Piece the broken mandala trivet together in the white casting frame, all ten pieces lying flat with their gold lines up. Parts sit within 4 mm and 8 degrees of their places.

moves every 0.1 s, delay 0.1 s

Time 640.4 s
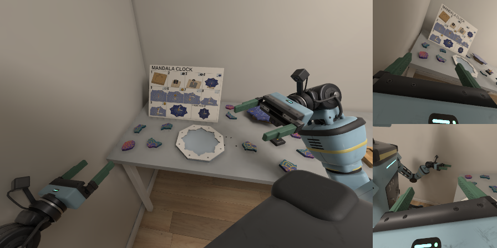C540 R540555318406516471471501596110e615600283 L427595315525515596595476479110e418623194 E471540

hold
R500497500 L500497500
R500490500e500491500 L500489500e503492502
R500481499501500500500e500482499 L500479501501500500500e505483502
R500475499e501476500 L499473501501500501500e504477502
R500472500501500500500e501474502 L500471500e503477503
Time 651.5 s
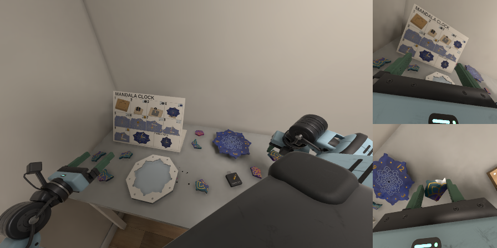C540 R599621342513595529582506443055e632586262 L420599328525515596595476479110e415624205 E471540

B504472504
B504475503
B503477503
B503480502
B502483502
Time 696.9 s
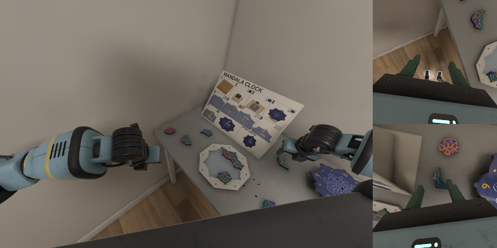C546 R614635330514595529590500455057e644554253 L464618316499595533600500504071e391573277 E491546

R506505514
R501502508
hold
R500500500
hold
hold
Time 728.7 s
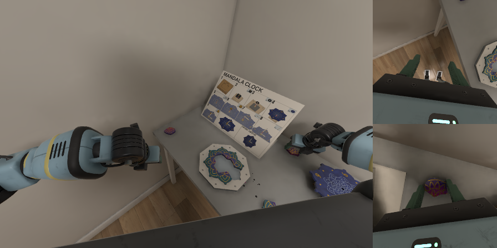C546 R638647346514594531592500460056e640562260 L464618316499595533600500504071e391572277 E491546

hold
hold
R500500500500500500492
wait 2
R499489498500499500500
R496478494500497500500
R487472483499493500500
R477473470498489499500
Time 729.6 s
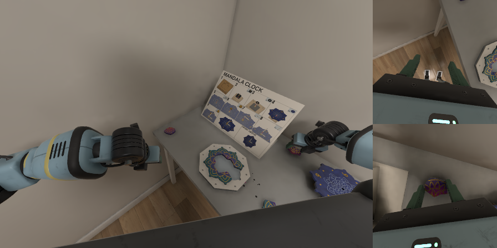C546 R637642344513594532592500462054e642559258 L464618316499595533600500504071e391572277 E491546

R471477461496485496500
R467483457495483494500
R462489459495481492500
R457492465495480491500
R450495476496479492500
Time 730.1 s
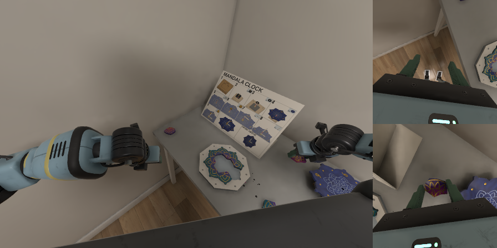C546 R623632327513595529598492485054e645544249 L464618316499595533600500504071e391572277 E491546

R445498488497477495500
R442502502498475501500
R441505513498475507500
R441506519499475511500
R440507520500476512500
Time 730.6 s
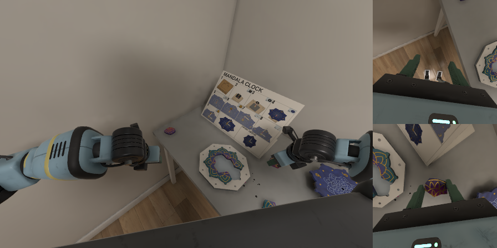C546 R592631321504596529594487532054e643554255 L464618316499595533600500504071e391572277 E491546

R441506518501480510500e483531527
R441507514501483507500e479531530
R442506511501489504500
R444507507
R451506505501499500500
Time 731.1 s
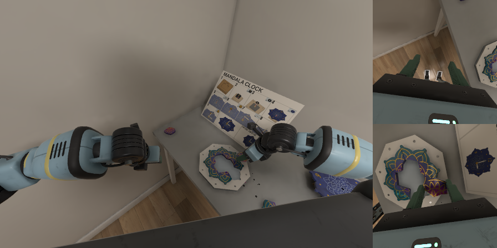C546 R560635330479594526579500562054e633572270 L464618316499595533600500504071e391573277 E491546

R459507503
R470509502
R481510501
R491507500
hold
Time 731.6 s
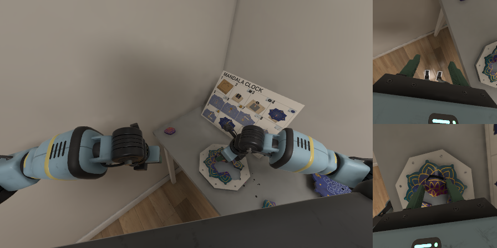C546 R541639332479594527578499563054e620585280 L464618316499595533600500504071e391572277 E491546

hold
hold
hold
R501502500
R502504500
R501504500
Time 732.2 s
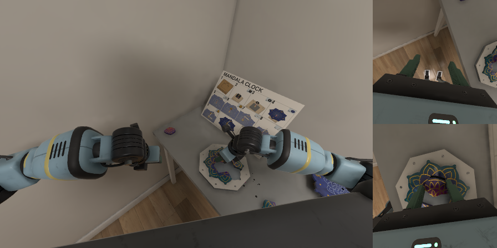C546 R541640331479594527578500563054e620585280 L464618316499595533600500504071e391572277 E491546

R500503500
R500502500
R500501500
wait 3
R500501500
R499504500
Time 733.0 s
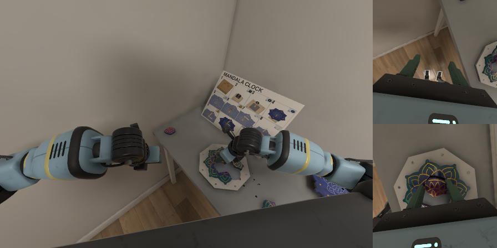C546 R541642332479594527578499563054e620586280 L464618316499595533600500504071e391572277 E491546

R499505500
R499504501
R499502502
hold
R500501501
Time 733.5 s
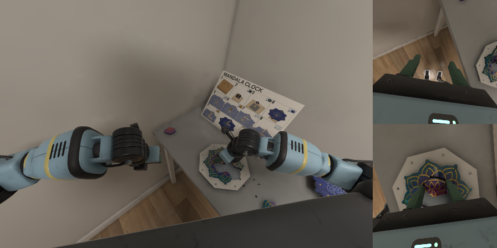C546 R540643332479594527578500563054e619586280 L464618316499595533600500504071e391572277 E491546

R500501502
R499501502
R499501502
hold
hold
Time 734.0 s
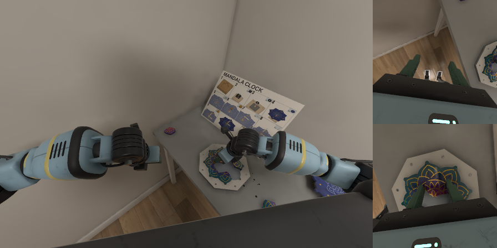C546 R540644333479594527578499563054e618587281 L464618316499595533600500504071e391572277 E491546

hold
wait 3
R500500500500500500515
R500500500500500500506
hold
hold
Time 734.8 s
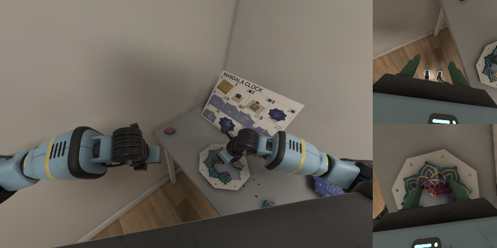C546 R540644333479594527578500563061e618587281 L464618316499595533600500504071e391572277 E491546

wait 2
R500497500
R500492499
R500485500
R500481500
R500484501
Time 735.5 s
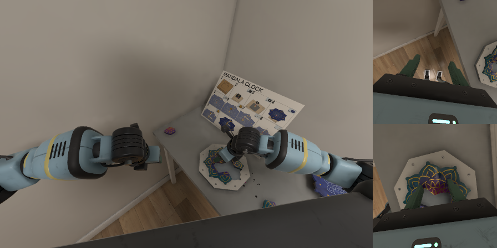C546 R540642333479594527578500563060e619586281 L464618316499595533600500504071e391572277 E491546

hold
R500499500
hold
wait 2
R497493497
R493486492499503500500
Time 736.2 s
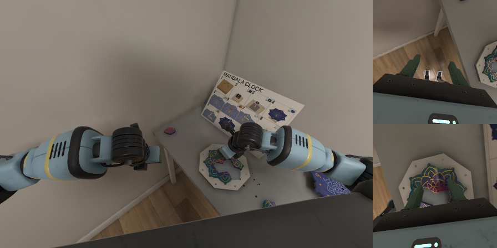C546 R540637333479594527578499563060e619584282 L464618316499595533600500504071e391572277 E491546

R488478488499512500500
R484474485499521500500
R483473483499525500500e479505517
R484476484499524499500e476505517
R487479486500517499500e478505514
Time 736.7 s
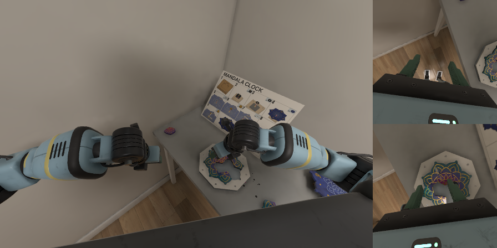C546 R534625326486594530592500540060e613586287 L464618316499595533600500504071e391572277 E491546

R489483489500509500500
R494492494
R498497498
hold
hold
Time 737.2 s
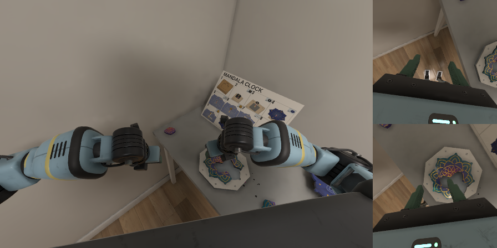C546 R529618322492595531597500525060e606587291 L464618316499595533600500504071e391573277 E491546

B500500499
B498499491
B496496477
B493494461
B491492448
B489490438
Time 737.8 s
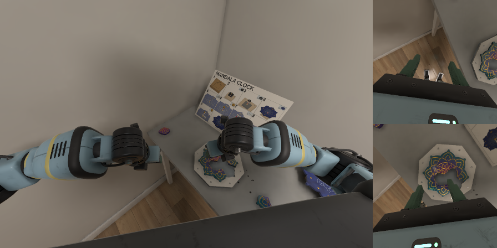C546 R529619322492595531597500525060e606587291 L464618316499595533600500504071e391572277 E491546

B488489432
B488490430
B488490433
R499500500 B489491441
B491493452
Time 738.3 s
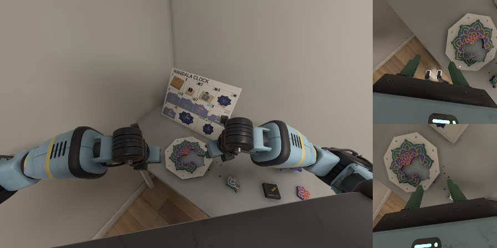C546 R529619322492595531597500525060e606587291 L464618316499595532600500504071e390573277 E491546

B494495466
B498497482
hold
hold
hold
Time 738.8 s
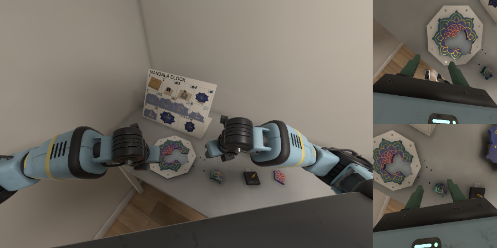C546 R529619322492595531597500525060e606587292 L464618316499595533600500504071e390573277 E491546

hold
hold
hold
hold
R502511497500501500500
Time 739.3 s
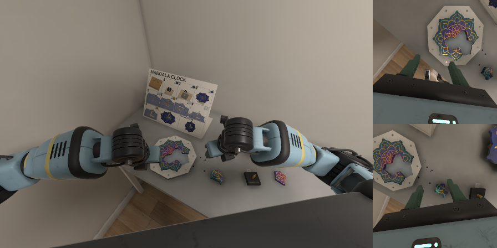C546 R529619322492595531597500525060e606587291 L464618316499595533600500504071e391573277 E491546

R504523494500503500507
R507534491499508500500
R507537491499512500500
R506532492499510500500
R504522494500506500500
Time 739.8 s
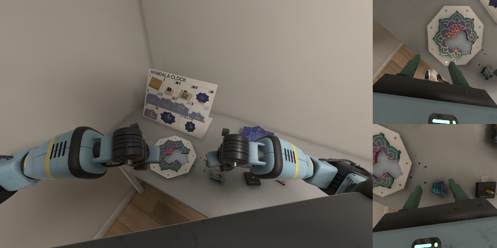C546 R532633318496595531599500512067e608593286 L464618316499595533600500504071e391573277 E491546

R503512496
hold
R500500500
hold
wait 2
R500511501500499500492
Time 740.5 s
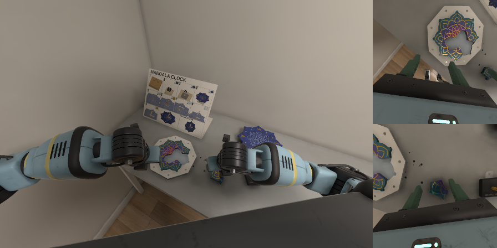C546 R533637317497595531600500509067e608595283 L464618316499595533600500504071e391573277 E491546

R501521501
R501524500500499500500
R501520500500499500500
R500512500
hold
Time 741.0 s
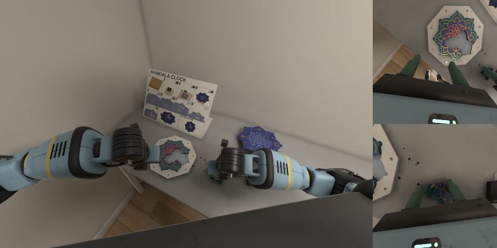C546 R533645317497595531599500510059e609597280 L464618316499595533600500504071e391573277 E491546

hold
R500500500
hold
hold
R500500500500500500492
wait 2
R500500500500500500492
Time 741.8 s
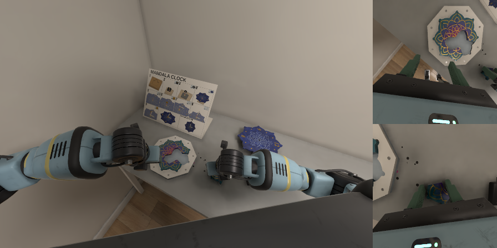C546 R533647317497595531599500511051e609598280 L464618316499595533600500504071e391573277 E491546

hold
R500500500500500500492
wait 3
R500500500500500500492
hold
hold
R499488500499497499500 L488497497
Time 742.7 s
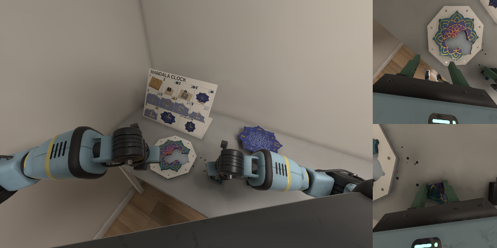C546 R533647317497595531599500511041e609598280 L464618316499595533600500504071e391573277 E491546

R496477501498491498500 L476494493
R488471503496479496500 L465491491
R481474505494467494500 L461491489500499500500
R476480507495460494500 L466492491
R474487507496458495500 L476495493
